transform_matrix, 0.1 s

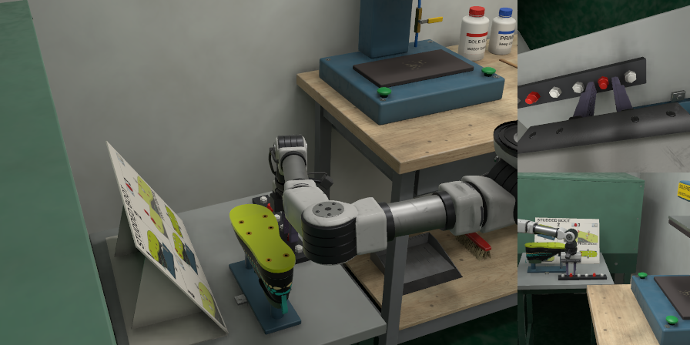R 725 -22 816, 1 0 -100, -78 62 -1, 28. Base. Camera 125 1052 1717, 46 -72 -51, -85 -52 -3
matrix: -0.620 -0.784 0.009 0.725 -0.784 0.620 -0.003 -0.022 -0.004 -0.009 -1.000 0.816; gripper: 0.028
base: 0.000 0.000 0.000

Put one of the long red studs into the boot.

matrix: -0.620 -0.784 0.010 0.725 -0.784 0.620 -0.003 -0.022 -0.004 -0.010 -1.000 0.808
